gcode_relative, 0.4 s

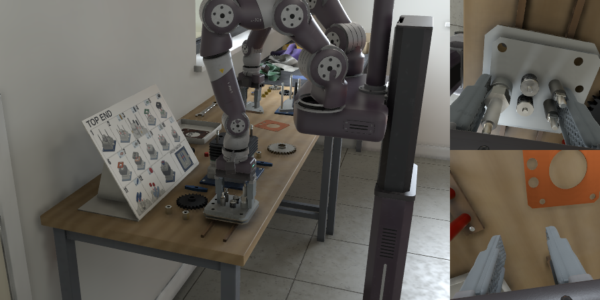R 442 -438 97, 1 0 -100, -98 21 -1, 48. L 253 293 47, -1 -1 -100, 100 0 -1, 77. Base. Camera -159 1514 694, 32 -88 -36, -94 -34 0

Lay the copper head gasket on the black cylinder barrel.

T1 G91 G1 X-35.6 Y-45.2 Z0.2 A-0.1 B-0.2 C-3.7 S48.3
T2 G91 G1 X-0.2 Y-0.4 Z0.2 A0.0 B0.0 C0.0 S66.5
